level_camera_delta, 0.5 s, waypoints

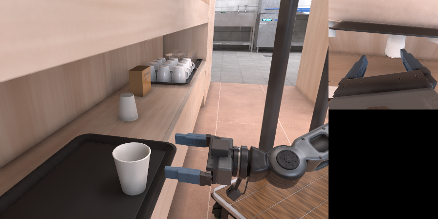R 24 290 477, -97 2 26, -25 26 -93, 94. Camera 370, 0 35 94, 100 1 0

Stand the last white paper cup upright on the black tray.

R520480610583502472500
